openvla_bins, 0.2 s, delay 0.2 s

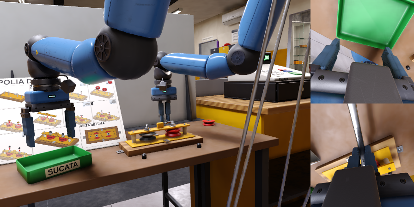R 38 58 909, 6 99 12, 99 -7 14, 14. L -271 88 599, 5 99 12, 68 -12 72, 94. Base. Camera 245, -5 -99 -12

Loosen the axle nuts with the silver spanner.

131 128 121 128 128 128 1 128 128 128 128 128 128 255 128 128 128
